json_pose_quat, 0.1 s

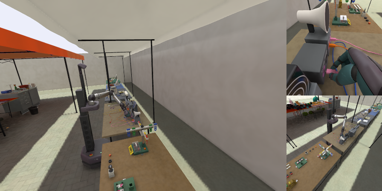R 616 -283 55, 55 -13 -83, -24 -97 -1, 0, tips 12 36 125, 16 58 126, 6 45 62, -10 43 56, -22 42 51. Base. Camera 327 -2023 882, 28 92 -27, 95 -30 -5
{"arm": {"position": [0.616, -0.283, 0.055], "rotation": [0.033, 0.949, -0.118, 0.292], "gripper": 0.000, "thumb": [0.012, 0.036, 0.125], "index": [0.016, 0.058, 0.126], "middle": [0.006, 0.045, 0.062], "ring": [-0.010, 0.043, 0.056], "little": [-0.022, 0.042, 0.051]}, "base": [0.000, 0.000, 0.000]}

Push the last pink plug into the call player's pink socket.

{"arm": {"position": [0.622, -0.282, 0.055], "rotation": [0.034, 0.949, -0.117, 0.292], "thumb": [0.015, 0.054, 0.118], "index": [0.019, 0.038, 0.119], "middle": [0.006, 0.045, 0.063], "ring": [-0.010, 0.044, 0.056]}}
